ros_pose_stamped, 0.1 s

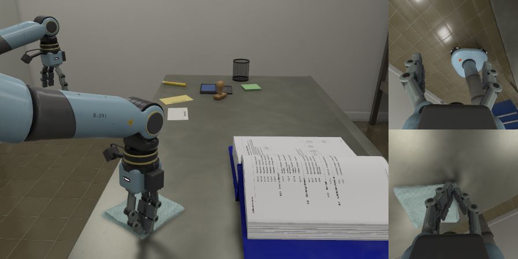R 243 -518 19, -9 0 -100, -100 -3 9, 2. L 501 241 92, 0 0 -100, 0 -100 0, 104. Camera -109 -965 478, 69 60 -40, 65 -76 0
right_pose: {position: {x: 0.2431, y: -0.5176, z: 0.0190}, orientation: {x: 0.715, y: -0.697, z: -0.030, w: 0.031}}
right_gripper: {position: 0.0021}
left_pose: {position: {x: 0.5013, y: 0.2408, z: 0.0920}, orientation: {x: -1.000, y: 0.000, z: 0.001, w: 0.000}}
left_gripper: {position: 0.1040}

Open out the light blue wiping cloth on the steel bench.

right_pose: {position: {x: 0.2468, y: -0.5173, z: 0.0406}, orientation: {x: 0.716, y: -0.698, z: -0.011, w: 0.006}}
right_gripper: {position: 0.0000}
left_pose: {position: {x: 0.5010, y: 0.2408, z: 0.0923}, orientation: {x: -1.000, y: 0.000, z: 0.000, w: 0.000}}
